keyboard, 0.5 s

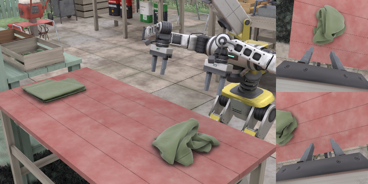R 79 583 1576, -18 97 -18, -64 2 77, 54. L 294 578 1311, -20 97 -17, -64 1 76, 55. Base. Camera 1609, -1 40 92, 100 3 0

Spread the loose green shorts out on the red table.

R> a1 L> a1 w1 B 2 0 1.8
